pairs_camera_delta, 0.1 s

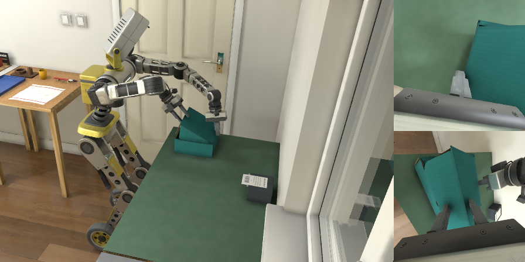R -72 -75 2022, 62 74 27, 76 -46 -46, 45. L 115 11 2027, 11 95 27, -97 5 23, 0. Base. Camera 1124, 5 -86 -51

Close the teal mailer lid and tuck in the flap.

R: position x=+2 y=+0 z=+0 rotation rx=-0.1 ry=+0.2 rz=-0.2 grip=-1 | L: position x=-6 y=-1 z=+1 rotation rx=+0.1 ry=-0.2 rz=+0.3 | base forward=+0 left=+0 turn_left=+0.0
